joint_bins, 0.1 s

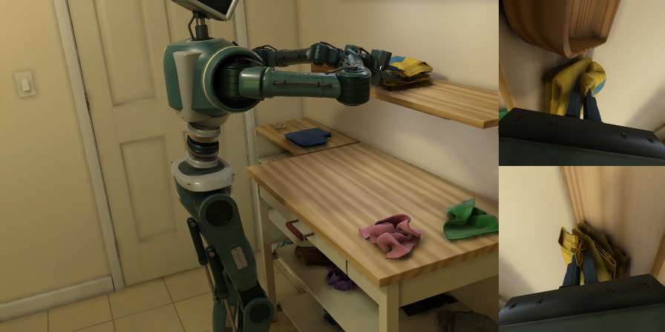R joints 83 41 -83 105 22 -58 -15, 639 -125 1193, 92 16 -34, -35 -1 -94, 7. L joints 82 21 -81 96 17 -67 -13, 636 2 1197, 92 -18 -33, 34 -1 94, 7. Torso joints 499. Base. Camera -388 -1562 1524, 30 89 -33, 93 -35 -9

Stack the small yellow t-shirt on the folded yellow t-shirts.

127 128 128 129 127 128 129 11 128 128 128 129 127 128 128 13 128 128 128 128
